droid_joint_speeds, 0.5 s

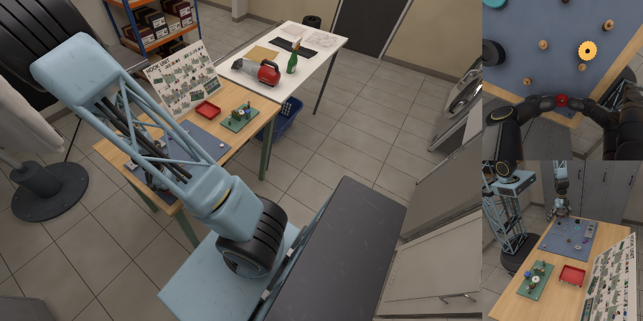R joints -14 38 -19 134 49 15 106, 510 -24 16, 0 0 -100, -91 -42 0, 16, tips 0 -22 158, 30 114 166, 0 17 160, -30 110 169. Torso joints 578. Base. Camera -15 145 862, 36 -47 -81, -80 -60 0

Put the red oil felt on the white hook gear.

[-0.29, -0.25, -0.51, -0.01, -0.32, 0.38, 0.31, 0.99, 0.000, 0.000, 0.000, 0.000, 0.000, 0.000, 0.000, 0.000, 0.000, 0.000, 0.012, -0.007, 0.000, 0.000, 0.000, 0.000]
